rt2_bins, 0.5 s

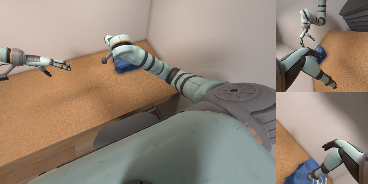R 533 -58 1032, 39 4 -92, 91 9 39, 81, tips 13 -10 103, 18 89 104, 3 89 105. L 499 219 1009, 7 -14 -99, 5 99 -14, 81, tips 13 10 103, 18 -89 104, 3 -89 106. Base. Camera 94 -24 1394, 38 -19 -91, -38 -92 3

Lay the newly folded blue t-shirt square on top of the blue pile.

1 128 128 128 128 128 128 0 128 128 128 128 128 128 128 128 128 128 128 128 128 128 128 1 128 128 128 128 128 128 128 128 128 128 128 128
